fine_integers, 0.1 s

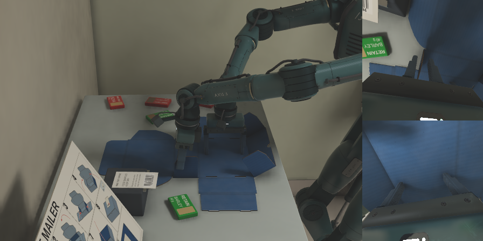R 486 39 15, 0 -2 -100, 100 -2 0, 99. L 625 170 56, 14 -1 -99, -4 -100 1, 27. Base. Camera 650 1466 850, -2 -89 -45, -100 3 -1
48555,3938,1488,22367,21865,-187,9921,62537,16964,5622,31230,-551,2265,2741,0,0,0

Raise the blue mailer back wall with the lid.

48377,3909,401,22308,21829,-202,9950,63135,16964,5505,31214,-803,2257,2741,3,2,0
